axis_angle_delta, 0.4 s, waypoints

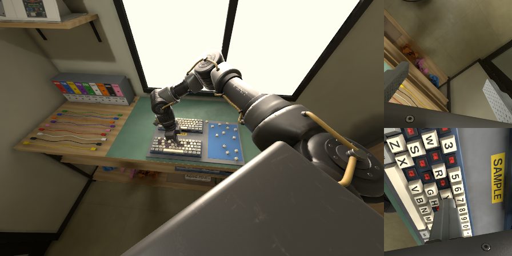R 520 -193 839, -9 -12 -99, 78 -62 0, 0. L 432 450 1195, 0 0 -100, 0 100 0, 110. Head -33 50. Camera 115 -41 1457, 54 -35 -77, -54 -84 0

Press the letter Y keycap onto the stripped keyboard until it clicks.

right position: -0.1 -0.1 -1.9; gripper: 0.0
left position: 0.0 0.0 0.0
